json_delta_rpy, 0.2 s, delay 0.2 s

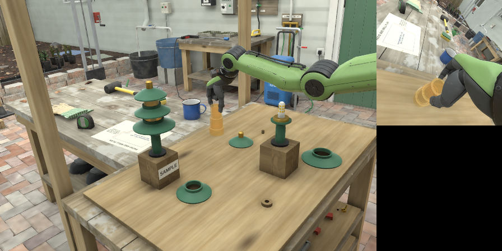R 676 -534 124, 0 0 -100, 68 -74 0, 30, tips 15 16 124, 15 77 125, 6 44 75, -10 40 66. Base. Camera 447 568 546, 27 -87 -40, -96 -27 -7

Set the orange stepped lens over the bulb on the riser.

{"arm": {"grip": 0.22, "thumb": {"thumb_x": 0.1, "thumb_y": -0.3, "thumb_z": 0.1}, "index": {"index_x": 0.1, "index_y": -2.2, "index_z": 0.0}}}
